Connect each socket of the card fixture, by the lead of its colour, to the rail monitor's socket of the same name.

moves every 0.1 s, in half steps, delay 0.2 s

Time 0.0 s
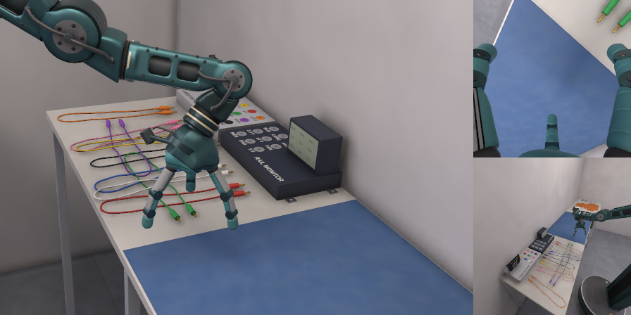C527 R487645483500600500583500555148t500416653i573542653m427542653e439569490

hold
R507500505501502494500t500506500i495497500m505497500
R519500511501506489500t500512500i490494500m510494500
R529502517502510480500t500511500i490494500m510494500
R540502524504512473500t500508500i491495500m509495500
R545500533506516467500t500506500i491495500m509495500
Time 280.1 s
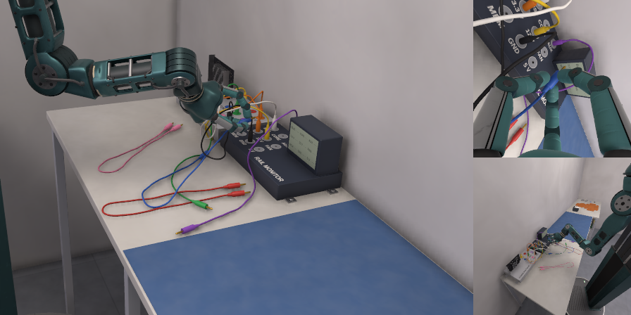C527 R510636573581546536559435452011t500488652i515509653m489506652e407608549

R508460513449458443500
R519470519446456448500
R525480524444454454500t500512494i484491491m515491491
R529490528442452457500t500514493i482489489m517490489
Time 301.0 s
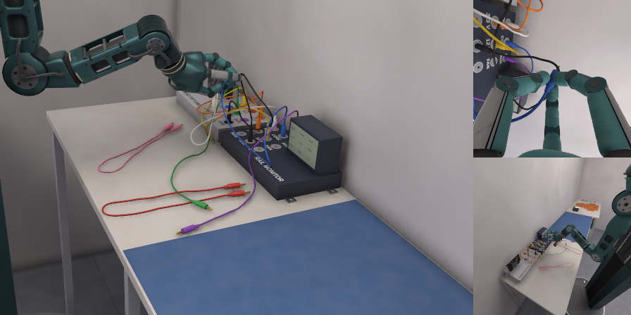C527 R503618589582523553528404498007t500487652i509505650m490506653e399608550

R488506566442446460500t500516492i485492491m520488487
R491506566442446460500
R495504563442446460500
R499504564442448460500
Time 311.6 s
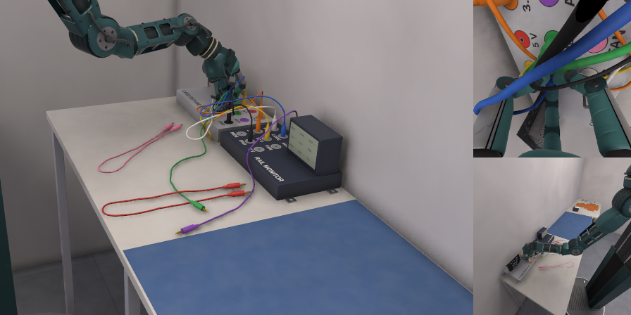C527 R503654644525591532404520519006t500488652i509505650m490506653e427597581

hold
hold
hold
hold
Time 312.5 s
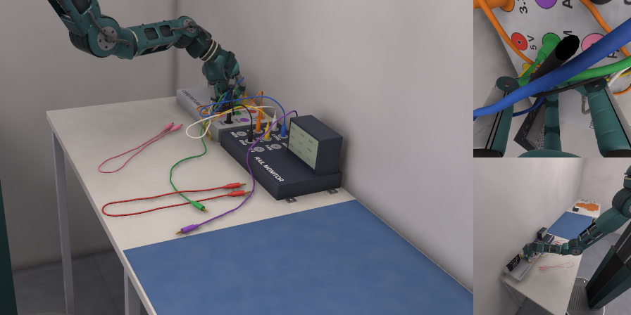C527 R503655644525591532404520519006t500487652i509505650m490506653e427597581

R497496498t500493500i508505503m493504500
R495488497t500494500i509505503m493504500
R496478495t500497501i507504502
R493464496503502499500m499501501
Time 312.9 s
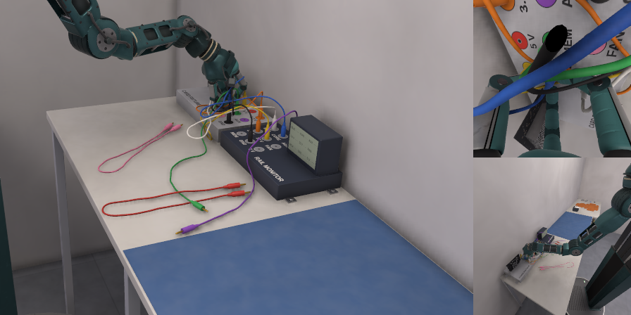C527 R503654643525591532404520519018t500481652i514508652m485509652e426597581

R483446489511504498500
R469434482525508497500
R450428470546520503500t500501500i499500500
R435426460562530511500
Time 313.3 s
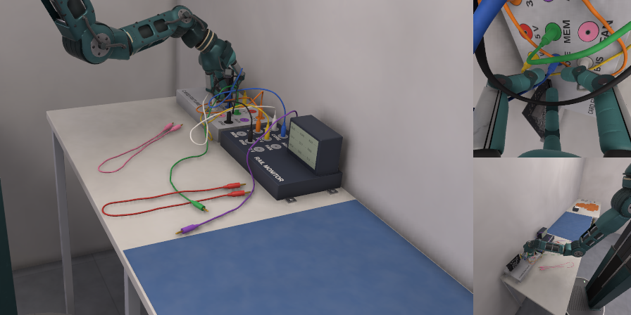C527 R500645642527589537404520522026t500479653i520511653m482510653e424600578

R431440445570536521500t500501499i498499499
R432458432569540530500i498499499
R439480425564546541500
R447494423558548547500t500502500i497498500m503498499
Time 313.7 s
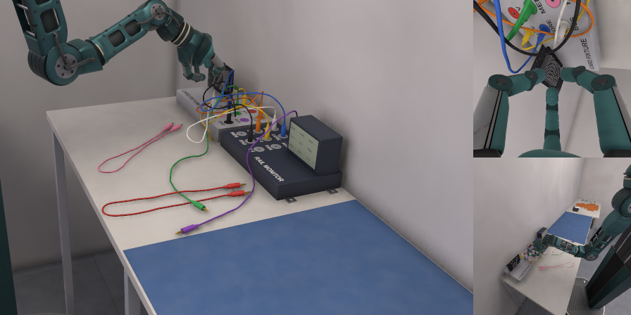C527 R487631633531568566412494547024t500481652i518511653m483510653e409607561

R454504425554550549500t500504500i496498500m505497499
R457508427549552549500t500504500i496498500
R469508427547556549500t500504500i495497500m504498500
R477510428544558550500t500504500m504498500
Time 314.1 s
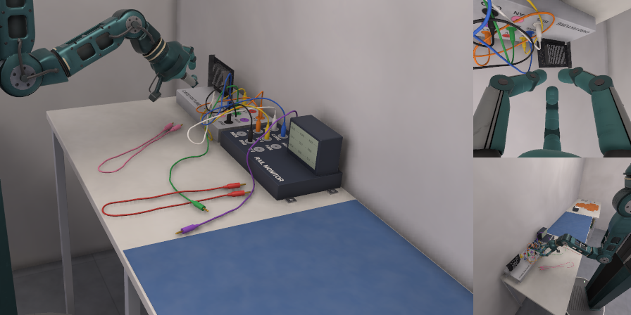C527 R474629615540546579449440561015t500484652i515508653m487508652e389608544

R491512430541558551500t500504500i495497500m504498500
R501514432539558549500t500504500i495497500m504498500
R511514431540562545500t500504500i495497500m504498500
R519516434538564541500t500504500i495497499m504498500
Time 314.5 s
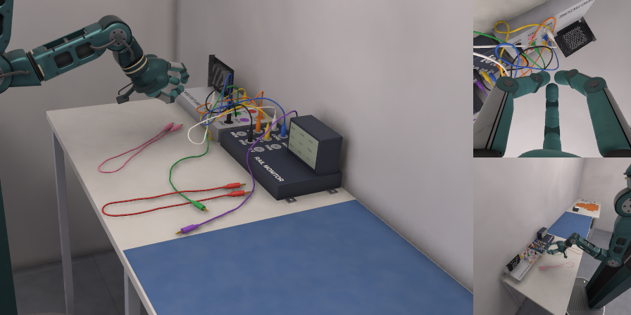C527 R472631601555540573496414551006t500489652i510506653m490506652e381607542

R525518433539566539500t500504500m504497500
R527518432540568538500t500501500m502499499
R531518427540568538500t500504498i493496497m506497497
R533520424539566539500
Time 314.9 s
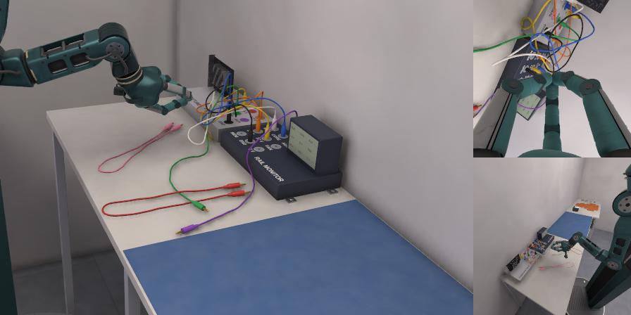C527 R477634586574541553540410514000t500492653i507504653m493504654e377606545

R536524419540566541500
R540528416540566541500t500504498
R544538414539562542500
R546546415538556541500
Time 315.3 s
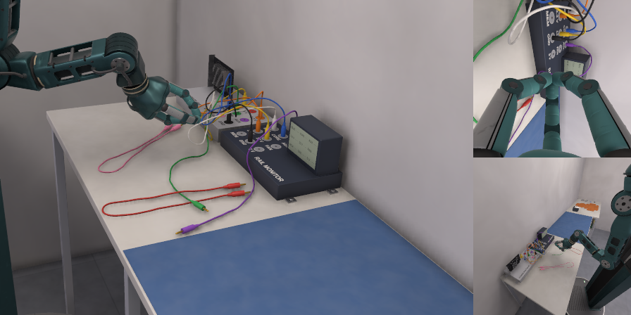C527 R484639568581552528559428463000t500492653i506504653m493504653e382607550

R542550427530546538500
R538548441523532531500
R527540458514518519500
R518530471
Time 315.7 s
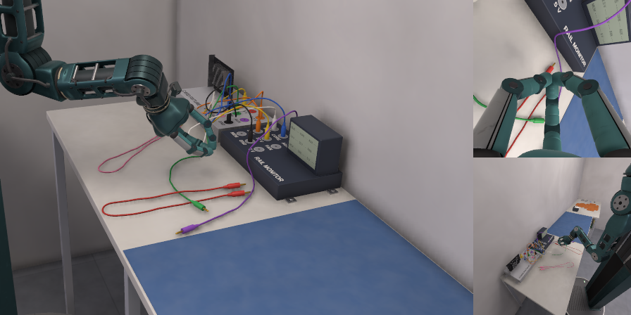C527 R493650551570570514554460426000t500492653i506504653m493504653e397609550

R509516487
hold
hold
R512506503497498501500
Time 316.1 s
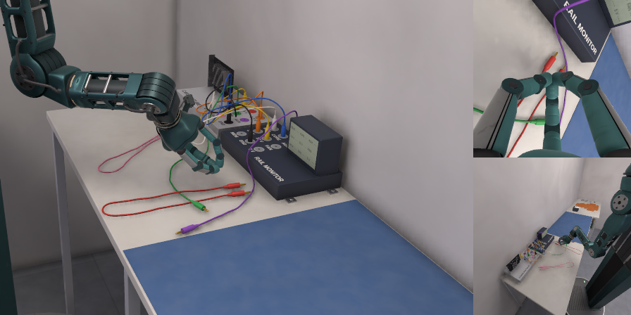C527 R496655546567573514552466422000t500492653i506504653m493504653e405608547

R526514505t500501499i497498498m502499498
R532518506499496502500t500495500i504502499m496502499
R533520505500496500500t500492500i508505499m493504499
R528522504500496500500t500493500
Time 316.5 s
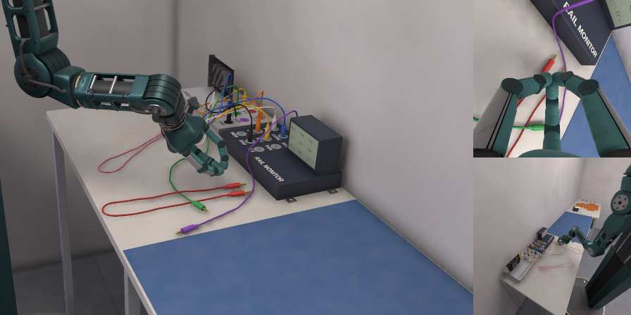C527 R500657546567573514553466423000t500491653i507504653m493504653e407608546

R523524505
R517524504
R509524501
R504518500
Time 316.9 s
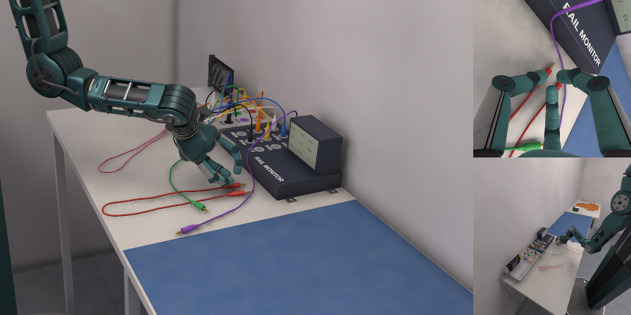C527 R506662548566573515555466424015t500484653i514508652m486508652e414607545

R502514501
R500508500
R500506500t500503500i498499500m502499500
R498506499t500505500i496498500m504498500
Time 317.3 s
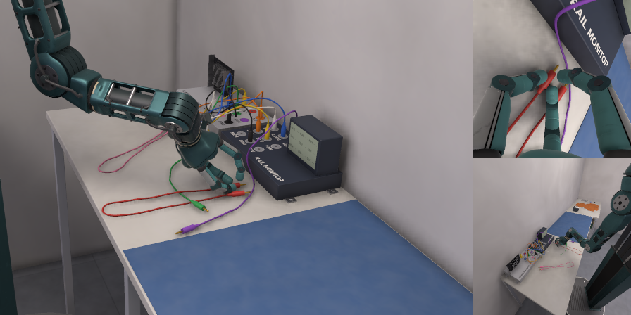C527 R507666548566573515555466424016t500484652i515508652m486508652e416606544

R498510499i496497500
Rt500500499i499499500m501500500
R500510500499500502500t500502498i496498497m505497497
Rt500503498i496498497
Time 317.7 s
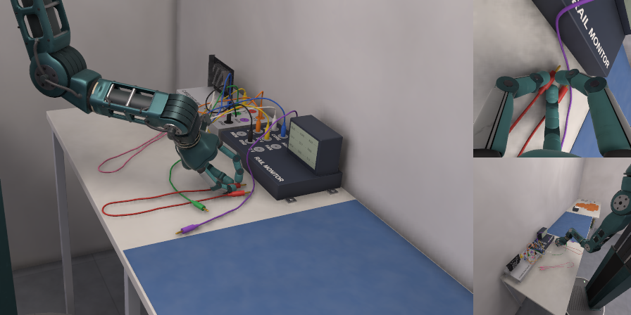C527 R507666548567573515555465424010t500488652i511506653m487507653e416606544

hold
R497500501
R497492501
R502480501500498500500
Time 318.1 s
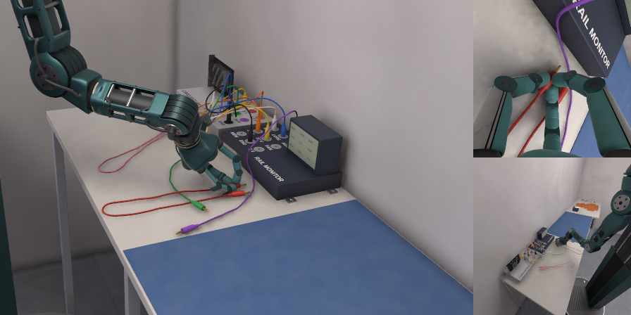C527 R506666548567573515555465424007t500487651i508504650m488507652e416606544

R504470500500494500500t500502500i501501501m503498499
R511462502500490500500
R518458505500486500500
R532460506500484500500t500504498m504498498
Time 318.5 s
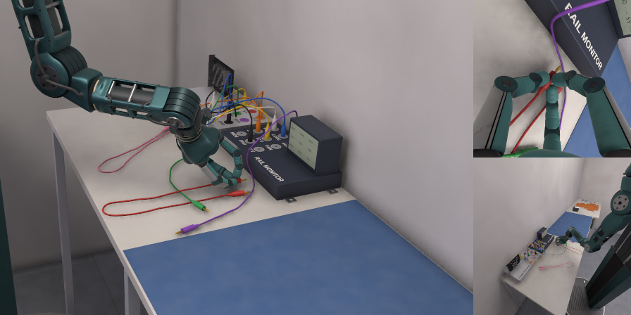C527 R507662548566573517558465426008t500487652i508505650m488507652e416606544

R542466508500482500500
R547478512500482500500
R546490511500486500500
R538502508500490500500
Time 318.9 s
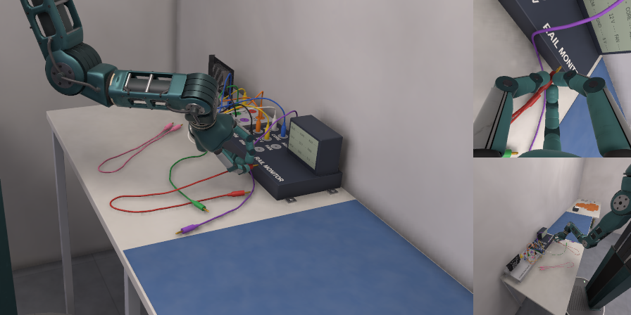C527 R515654550563573526567465435007t500488652i508505651m488507652e427603541

R527508506500494500500
R514512504
R503514502500498500500
R500510500503498495500
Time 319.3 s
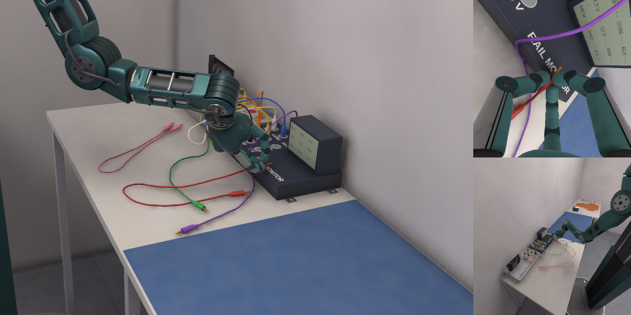C527 R522655551561573529571465438007t500488652i508505651m488507652e435599540

R498508499504500491500t500502500m503498499
R497508498505500489500t500501500m501499500
R497508498505500489500t500499500m499500500
R498510499505500489500t500499500i501501500m499501500
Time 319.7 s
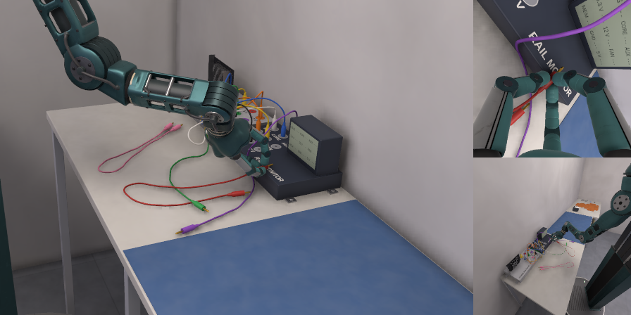C527 R521657551565569531569463438008t500487652i508505651m488507652e433600540

R498510499505500489500t500498500i502501500m498501500
R498512499504500493500t500498500i502501500m498501500
R498510499502500497500i502501500
R498506499
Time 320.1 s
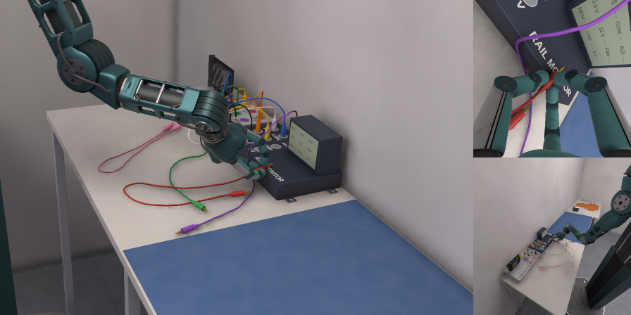C527 R521658551570563534566460437013t500485652i511507651m486508652e431601539

hold
hold
Ri498499499
hold
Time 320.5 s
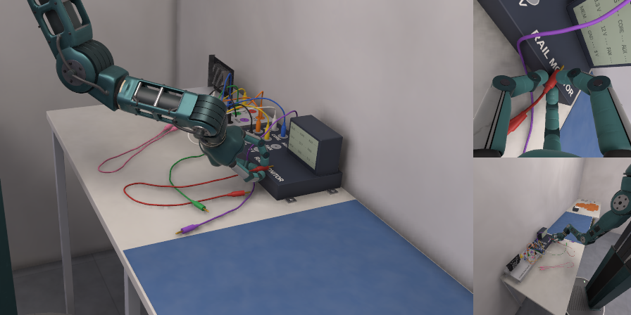C527 R521659551571562534566460436015t500485652i513508651m485508652e430601539

Ri497498499
Rt500502500i502501501m502499500
Rt500505500m504498500
hold
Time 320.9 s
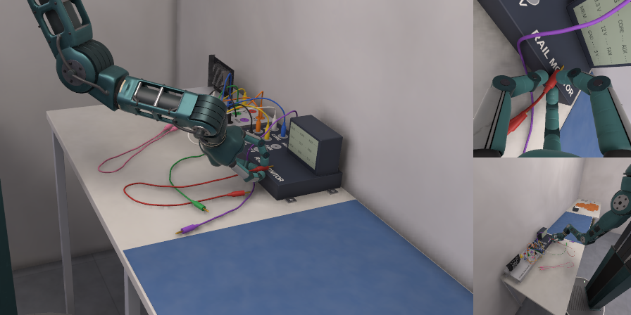C527 R521659551571562534566460437015t500485652i513508651m485508652e430601539

Rt500501500m504498500
Rt500504497i493496497m506496496
Rt500509495i488493494m512493493
Rt500510495i487492493m512493492
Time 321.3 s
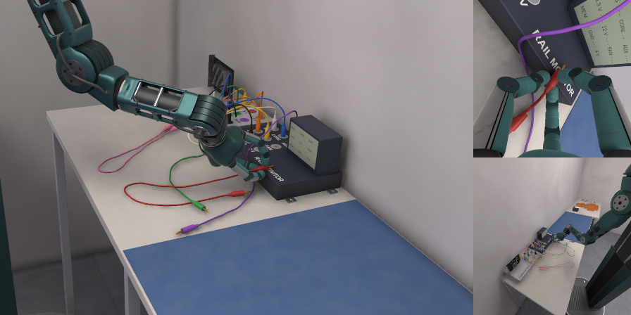C527 R521659551570562534566460437012t500487653i515509652m488507653e430601539

R500500500t500510495i487492493m512493493
Rt500511494i486492492m514492491
R500500500t500513493i485491491m516491490
R500498500i484491490m517491489
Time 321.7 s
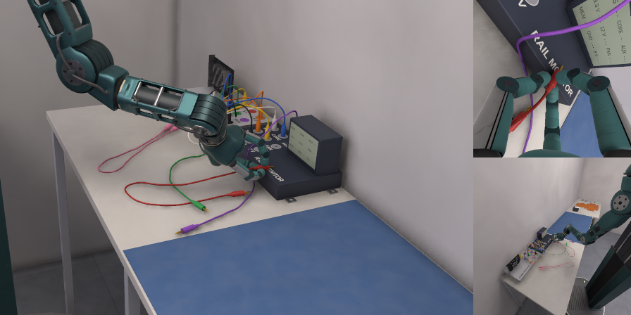C527 R521658551571562534566460437009t500489652i512507651m489506652e430601539

R500492500t500513493
R500484500t500511495i488493493m514492492
R500470500t500509496i492495496m511494494
R499458502499500497500i492495495
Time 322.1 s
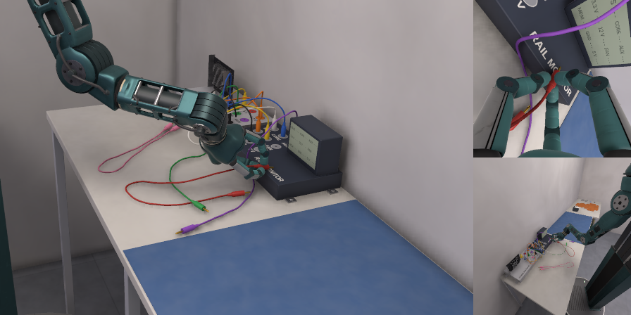C527 R521656551570562534566460436007t500489652i511506650m489506651e430601540

R499444502492496490500t500509495i492495495
R498438503484490480500i492495495
R495440504469480468500
R494446506451470458500i492495495
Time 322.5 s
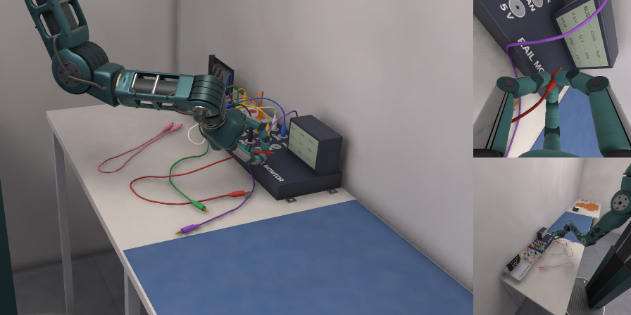C527 R521645551574559533565452441008t500489652i511506651m489506652e426603541

R493452510440464456500i492494495
R494458513439460458500m511493493
R492464519437458464500t500511494i490493494m513492492
R491472525434456469500t500512493i488492493m515491490
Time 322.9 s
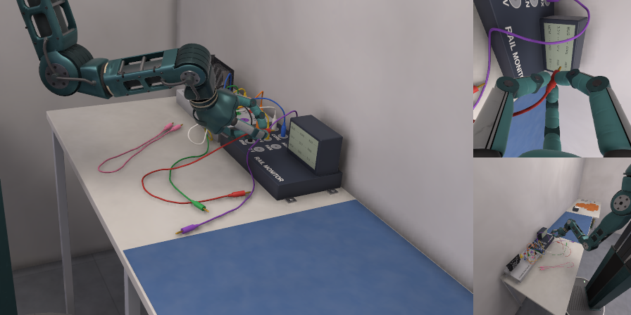C527 R520635553582549531556420478008t500489652i511506650m489506652e420605544

R491482532435452475500t500514492i487491491m516490489
R490494537435450482500i487491492m516490490
R495500537432450487500t500513493i485491491m517490489
R499502538433450490500
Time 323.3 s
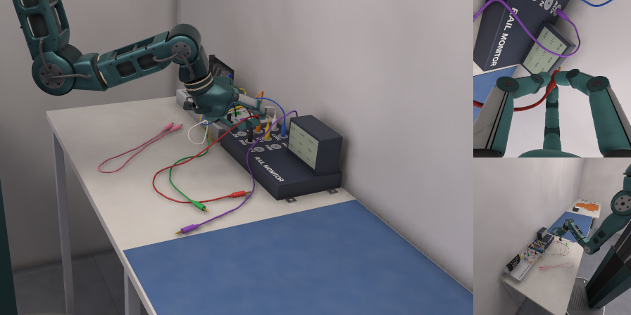C527 R518630559580548537535413535007t500489651i511506650m490506651e415607548

R504500538433450493500
R505500539432450494500
R510502540430450498500
R513504539431452500500
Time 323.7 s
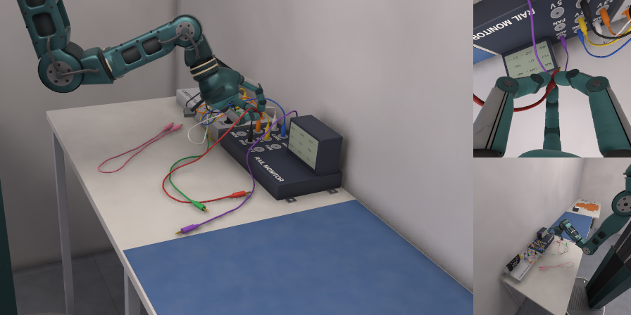C527 R518631568568563537503447585007t500489651i511506650m490506651e417606553

R516506541430454505500
R517514540430456512500
R514524533433460519500
R510536525439466520500t500512494i487493492m515491491
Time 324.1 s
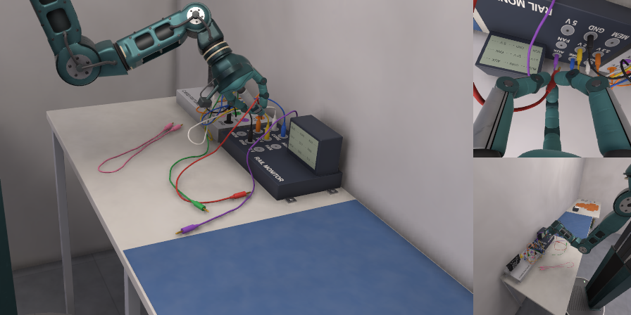C527 R520632575556579523475490596007t500489651i511506650m490506651e422604557

R506550516459478516500t500511494i489494493m513492492
R503558507479490510500t500509496i491495495m511493494
R502552501492496505500
R500540500m512493493
